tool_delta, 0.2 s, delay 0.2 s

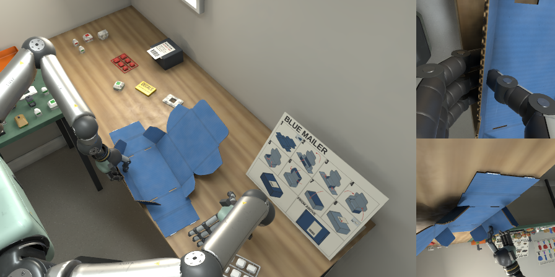R 10 1107 509, -60 74 30, -56 -11 -82, 126, tips 0 -102 125, 23 102 129, 0 102 129, -23 102 129. L -321 1157 713, 25 96 15, 82 -29 49, 0, tips 0 8 144, 23 -6 147, 0 -6 146, -23 -6 146. Base. Camera 1200, 0 80 60, 100 0 0

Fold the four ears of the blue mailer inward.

R500500500t500500499i500500500m500500500r500500500 L485489498500507479500t500470480i500518491m500518491r500515493 B500500500
